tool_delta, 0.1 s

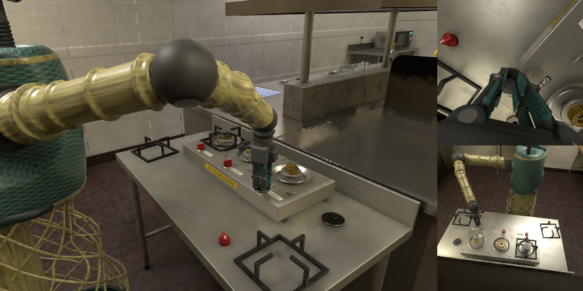R 135 525 912, 0 100 -1, 55 1 83, 21. Base. Camera 1475, -1 38 92, 100 3 0

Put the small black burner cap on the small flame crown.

R488563483499499500489 B500500500
